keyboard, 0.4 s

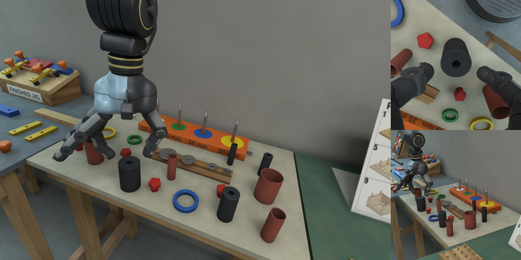R -120 272 361, -2 100 -1, -97 -2 -24, 59, tips 0 -42 176, 30 124 157, 0 40 178, -30 124 157. Camera 384, 6 49 87, 99 -12 0

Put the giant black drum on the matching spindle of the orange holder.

> a1 f12 x1
